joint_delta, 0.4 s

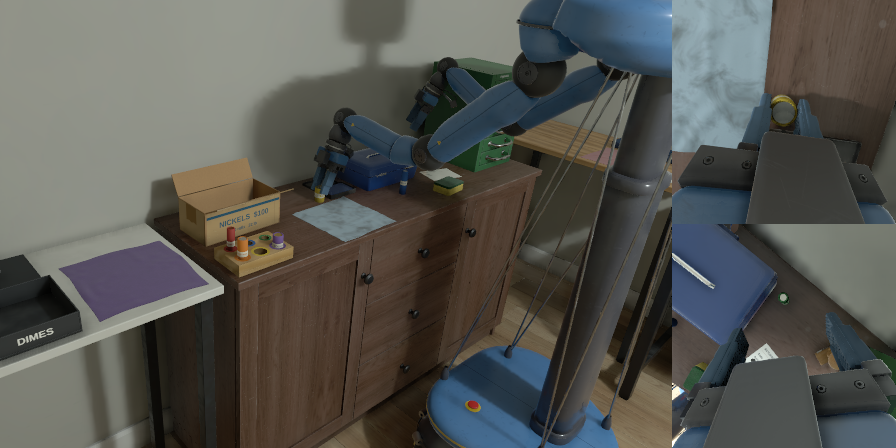R joints 2 42 74 19 -99 -44, 716 -167 965, 29 32 -90, 74 -67 0, 94. L joints 2 38 61 -23 -97 84, 650 327 841, 0 39 -92, 100 0 0, 30. Torso joints 637. Base. Camera -543 1422 1511, 64 -63 -44, -67 -73 7

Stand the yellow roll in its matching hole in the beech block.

R500499503500498501500 L510488569497454464470 B500500500
